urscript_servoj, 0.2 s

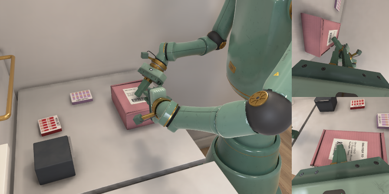R joints 12 14 -31 101 34 -59 12, 489 -59 93, 62 44 -65, 59 -81 1, 0. L joints 61 44 -98 91 3 24 -50, 464 53 157, 27 -92 -27, 7 -26 96, 12. Torso joints 378. Base. Camera 542 851 712, -8 -82 -57, -100 9 0
servoj([0.2054, 0.2359, -0.5350, 1.7692, 0.5870, -1.0270, 0.2024]) # right
rq_move(255) # right
servoj([1.0720, 0.7607, -1.7173, 1.5923, 0.0514, 0.4152, -0.8730]) # left
rq_move(227) # left
set_torso([0.378])
set_base([0.000, 0.000, 0.0000])

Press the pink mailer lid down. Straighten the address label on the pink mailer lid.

servoj([0.2019, 0.2350, -0.5403, 1.7485, 0.5763, -0.9991, 0.1909]) # right
servoj([1.0721, 0.7605, -1.7175, 1.5911, 0.0512, 0.4163, -0.8732]) # left
set_base([0.000, 0.000, -0.0002])
